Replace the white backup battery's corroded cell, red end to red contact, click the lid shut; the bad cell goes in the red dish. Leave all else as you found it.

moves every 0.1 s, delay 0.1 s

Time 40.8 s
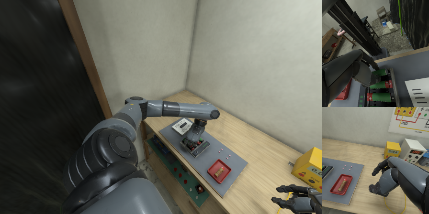C539 R597616278471588537588509546016t517524623i525569625m506544575r487540567e609546165 L541647352500599511550490586004t516468623i525439626m506455564r486457556e474578345

L502503498
L501503498
L500503499499500499500
L499502500498500498500
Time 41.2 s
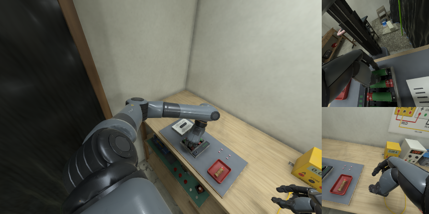C539 R597616278471588537588510546016t517524623i525569625m506544575r487540567e609546166 L542648351501599511550491586004t516468623i525439626m506455564r486457556e475579345

L499502501497500498500
L499501501
hold
Lt504489497
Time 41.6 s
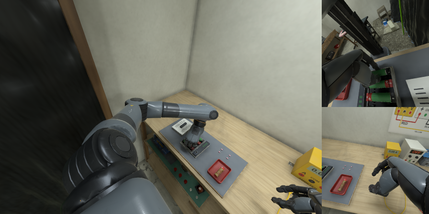C539 R597616278471588538588509546016t517524623i525569625m506544575r487540567e609546166 L542649352503600507550492586004t516468623i525439626m506455564r486457556e474580345

hold
Lt503492498i499509497
L500501500t501497499i500503499
Lt499500500i500499500
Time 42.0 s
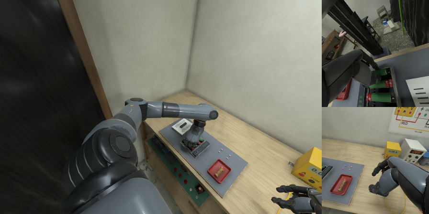C539 R597616278471588538588509546016t517524623i525569625m506544575r487540567e609546166 L542649352503600508550492586005t517468623i525439626m506455564r486457556e474580345

Lt499501500
Lt499502500i500498500
Lt500503500i500497500
Lt500504500i500496500
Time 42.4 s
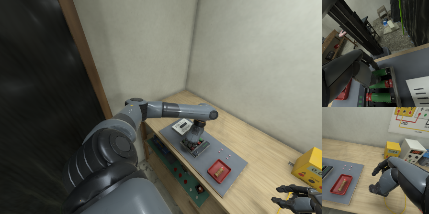C539 R597616278471588538588509546016t517524623i525569625m506544575r487540567e609546166 L542649352503600508550492586007t516469623i525437626m506455564r486457556e474580345

L501497501499500500500
L501492501497501501500t500504500i500499500
L502489501495501502500t500504500
L502490501494501502500t500501500i500499500m500501503r500501503e509494502
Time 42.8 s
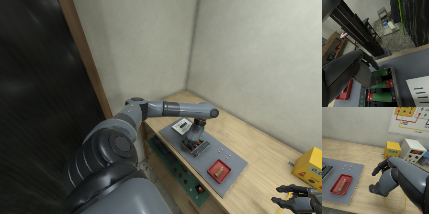C539 R597616278471588537588509546016t517524623i525569625m506544575r487540567e609546166 L542647352502600504551495586012t516473623i525435626m506455564r486457556e475579345

L501494501t500498500i500500499m500501507r500501505e506494502
Lm500502507r500501505
Li500501499m500500507r500501505
Li500501500m500500505r500501505
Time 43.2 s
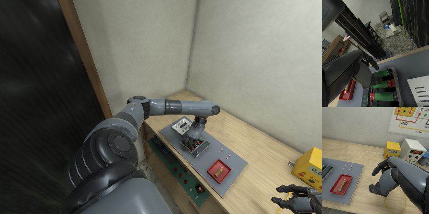C539 R597616278471588538588509546016t517524623i525569625m506544575r487540567e609546166 L542645352501600500552500586010t517472623i525435625m506457570r487458561e477578346

Lt500499500i500502500m500499504r500502505
Lt500496500i499503500
Li499504500m500500501
L500500500r500500501
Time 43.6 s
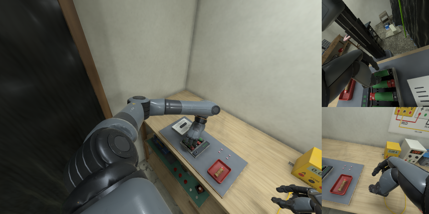C539 R597616278471588537588509546016t517524623i525569625m506544575r487540567e609546165 L542645352501600500552500586007t517470623i525437625m506456575r487460566e477578345

Lt500497500i499504500
Lt500497500i499504500
Lt500497500i499504500
Lt500497500i499504500
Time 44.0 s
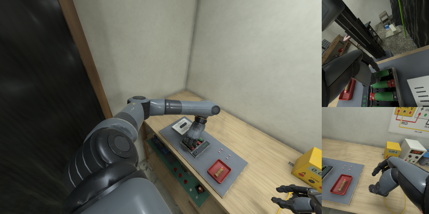C539 R597616278471588537588509546016t517524623i525569625m506544575r487540567e609546166 L542645352501600500552500586000t517466623i524442625m506456575r487460567e477578345

Lt500497500i499505500
Lt500497500
Lt500496500i499505500
hold
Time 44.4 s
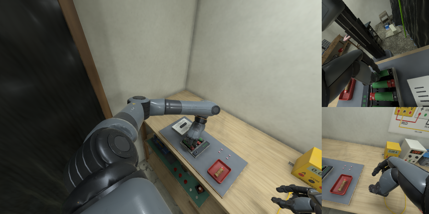C539 R597616278471588537588509546016t517524623i525569625m506544575r487540567e609546166 L542645352501600500552500586000t517463623i524447625m506456575r487460567e477578345

Lt500496501
Lt501500500i500503499
Lt501492498i499509497m500500499r500500499
Lt501491496i499510496m500500497r500500498
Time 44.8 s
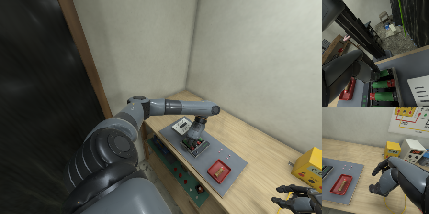C539 R597616278471588537588509546016t517524623i525569625m506544575r487540567e609546166 L542645352501600500552500586000t517461624i524449625m506456575r487460567e477578345

Lt501489496i499510496r500500497
L500502500t501496499i500503499m500500497r500500497
L500505500i500503499m500500497r500500497
L500506499t501497499m500500497r500500497
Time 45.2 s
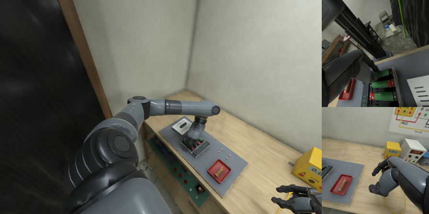C539 R597616278471588537588509546016t517524623i525569625m506544575r487540567e609546166 L542645352501600500552499586000t516460623i524450625m506456572r487460564e477578345

L500506499i500506498m500500497r500499498
L500507500
L501509500t501494498i499508497m500500501
L501509500500501501500r500500501
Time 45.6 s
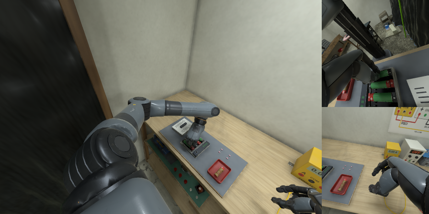C539 R597616278471588538588509546016t517524623i525569625m506544575r487540567e609547166 L542647352500600500552499586000t516460623i524450625m506456568r487459561e478579346

L501510500t502493498i499508497
L501510501
L501501501r500500501
hold
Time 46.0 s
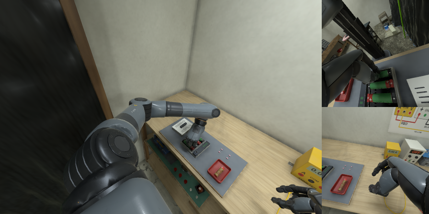C539 R597616278471588538588509546016t517524623i525569625m506544575r487540567e609547166 L542648352499600501553500585000t515460623i524451624m506456570r487459562e479579346

Li500504498m500500501
Li499507497
hold
Lt502497500i500501500r500500501
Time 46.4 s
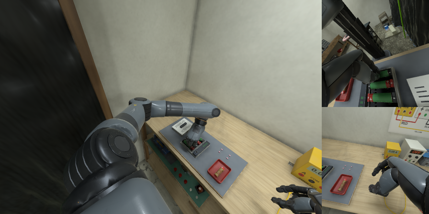C539 R597616278471588538588509546016t517524623i525569625m506544575r487540567e609546166 L542648352499600501553500585000t515460623i524452624m506456571r487459563e478579345

Lm500500501
L500495502499498499500t501499500i500497501m500500502r500500502
L500487504499495499500t501507500i501489502m500500503r500500502
L500485511500487500500t501515500i502481502m500500503r500501503
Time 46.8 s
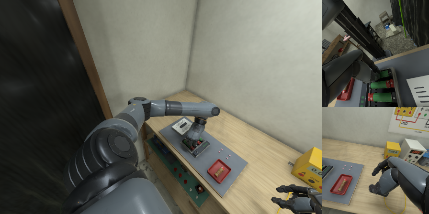C539 R597616278471588537588510546016t517524623i525569625m506544575r487540567e609546166 L542646352500600500551500586000t516461624i524450625m506456572r487459564e478579345

L499489518500478500500t501516500i502480501
L498493523500472500500i502483500
L498495524500470500500i500493498
L498496525500470500500
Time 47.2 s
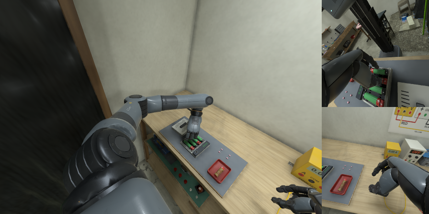C539 R597616278471588538588509546016t517524623i525569625m506544575r487540567e609546166 L542641360500600500518500598017t517477624i526430626m506456575r487460567e474576346

L498497524500471500500
L498499523500471500500e488495501
L498500524501471500500e486494500
L498501524501471499500e486496500
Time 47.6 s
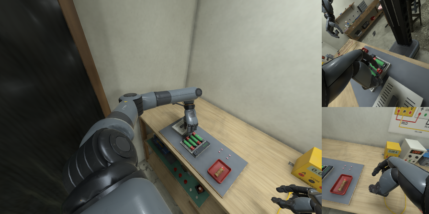C539 R597616278471588537588510546016t517524623i525569625m506544575r487540567e609546166 L541640371499600499473501596019t517478624i526430625m506456575r487460567e470575346

L498501524500470499500
L499501524500470500500
L498502524501471500500
L498502523501472499500
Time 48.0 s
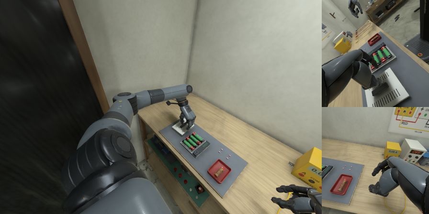C539 R597616278471588537588509546016t517524623i525569625m506544575r487540567e609546165 L541641382500600499433501574019t517478624i526430625m506456575r487460567e464574346

L498502522501472499500
L499502518501477500500
L499501513501485500500
L500501506500492500500
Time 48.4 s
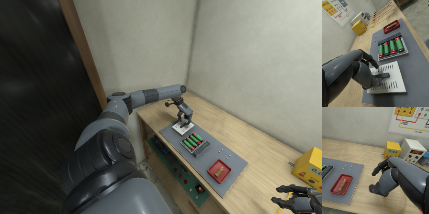C539 R597616278471588537588509546016t517524623i525569625m506544575r487540567e609546165 L540642391500600499410500544019t517478624i526430625m506456575r487460567e459573345

hold
L500500500
hold
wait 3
L501507499501500500500t500498500
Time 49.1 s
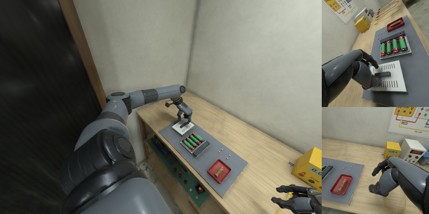C539 R597616278471588537588509546016t517524623i525569625m506544575r487540567e609546166 L540642392500600499408500540019t517478624i526430625m506456575r487460567e458573345

L501514498t501493499i500504499r500500499e503504500
L501515498501501500500t500497500i500502500r500499500e504504500
L501512499t501495499i500504499e502504499
L500507500t500492498i499508498m500500497r500499498
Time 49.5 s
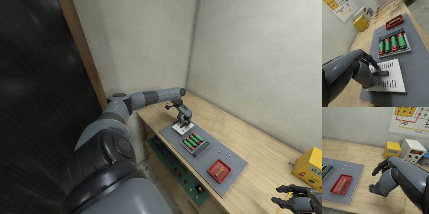C539 R597616278471588538588509546016t517524623i525569625m506544575r487540567e609546166 L540647391500600500409500541013t517474624i525432624m506456575r487460566e459574345

Lt500502500i500500501m500500501r500501500
Li500498501m500500501r500501500
hold
Lt500499500i500502500
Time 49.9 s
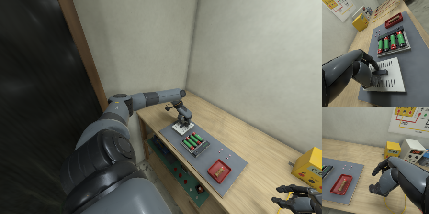C539 R597616278471588537588509546016t517524623i525569625m506544575r487540567e609546166 L540648392500600501409500541011t517473623i525434625m506456575r487460566e459575345

Lt500495500i500505500
hold
Lt500496500i500505500
Lt500496500i500505500
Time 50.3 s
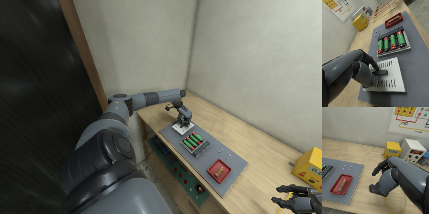C539 R597616278471588537588509546016t517524623i525569625m506544575r487540567e609546165 L540648391500600501409500541008t517471623i525437625m506456575r487460566e459575345

Li500505500
Lt500496500i500501500
Lt500501500i500502500
Lt500496499i499506498m500500499
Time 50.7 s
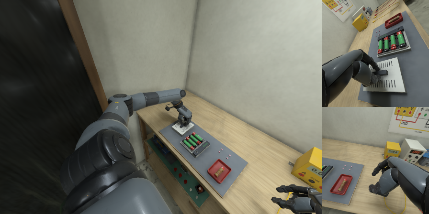C539 R597616278471588538588509546016t517524623i525569625m506544575r487540567e609546166 L540648392500600501409500541003t517468624i525440625m506456575r487460566e459575345

Lt501491497i499511496m500500497r500500498
Lt501487496i499514495r500500497
Li499512495m500500497
Li499512495m500500497r500500497
Lt502492498i499508497m500500497r500500497
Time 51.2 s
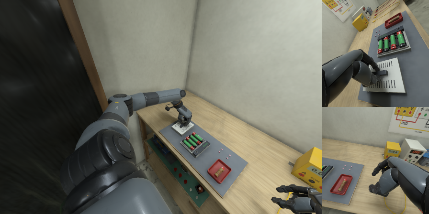C539 R597616278471588537588509546016t517524623i525569625m506544575r487540567e609546165 L540648391500600501409500541001t516467623i524442625m506456572r487460564e459575345

Lt502495499i499505499m500500497
L500498499m500500497r500500497
L500489499m500500497r500499498
L501479498m500500497
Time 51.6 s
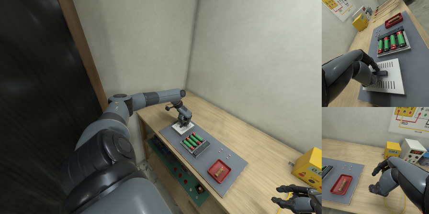C539 R597616278471588537588509546016t517524623i525569625m506544575r487540567e609546165 L540648391500600501409500541002t516467623i524442625m506456568r487460561e459575345

L505475488
L509477474500501500500t502494498r500499499
L513485461499502500500t502492498i499508497m500499499
L517494453499503501500t502491497i499509496m500499499r500499498e491491499
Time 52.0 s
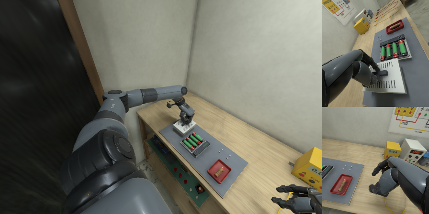C539 R597616278471588537588510546016t517524623i525569625m506544575r487540567e609546165 L543638386500600501409500541002t516467623i524442625m506456566r487459559e454570345

L518499451500503501500t502490497i499510496e495492500
L517500456500503500500t502489497i499511496m500500499r500499498
L512503467t502488496i499512495
L506504480499501500500m500500499
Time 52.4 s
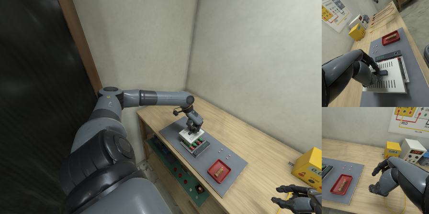C539 R597616278471588537588510546016t517524623i525569625m506544575r487540567e609546166 L550637365499600501411499545002t516467623i524442625m506455565r487458557e451567345

L503503491
Lt503488497
hold
L500499500
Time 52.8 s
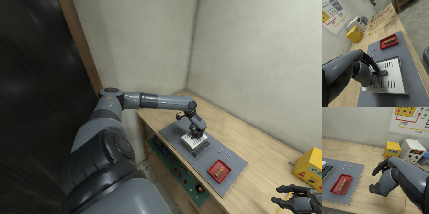C539 R597616278471588537588510546016t517524623i525569625m506544575r487540567e609546165 L552639360499600500411499546001t516466623i524442625m506455564r486457556e452568345

hold
hold
hold
L499501500
L499503500499500499500
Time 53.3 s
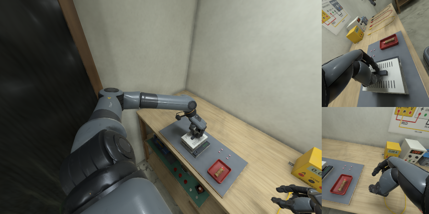C539 R597616278471588537588509546016t517524623i525569625m506544575r487540567e609546166 L552639360499600500411499546001t516466623i524442625m506455564r486457556e451568345

L499505501498499499500
L499505501498499499500
L499505500
L500505500
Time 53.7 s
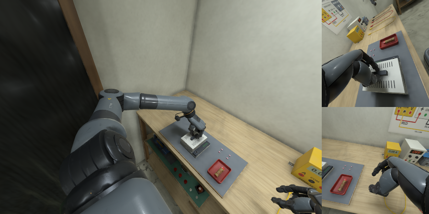C539 R597616278471588537588509546016t517524623i525569625m506544575r487540567e609546166 L551641360500600498411501545001t516466623i524442625m506455564r486457556e451569344

L500506500
L500505500
L500505499
L500505499
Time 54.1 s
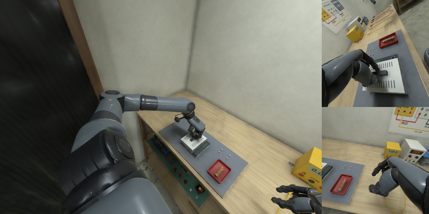C539 R597616278471588537588509546016t517524623i525569625m506544575r487540567e609546166 L551643360500600498411501545001t516466623i524442625m506455564r486457556e452570344

L500506500
L500506500
L499508500
L499510500
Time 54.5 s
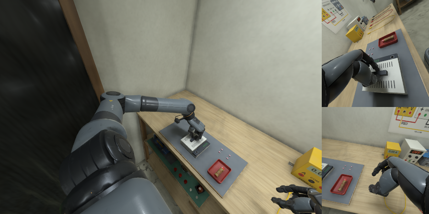C539 R597616278471588538588509546016t517524623i525569625m506544575r487540567e609547166 L552645360501600498411502545001t516466623i524443624m506455564r486457556e453572345

L499511500
L499513500t504487496i499511496
L500501501t502488496
hold
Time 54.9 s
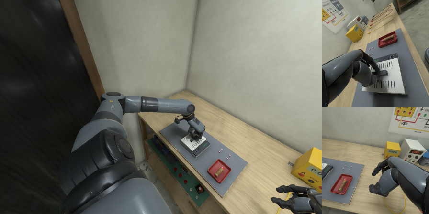C539 R597616278471588538588509546016t517524623i525569625m506544575r487540567e610547166 L552645361501600498411502545001t516467623i524443624m506455564r486457556e453572345

hold
hold
hold
hold
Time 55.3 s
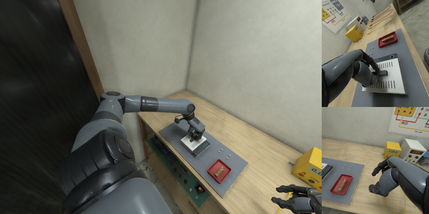C539 R597616278471588538588509546016t517524623i525569625m506544575r487540567e609547166 L552645360500600497411501545001t515467623i524443624m506455564r486457556e452572344

L500501501
L499499501
L500498501
L500498501
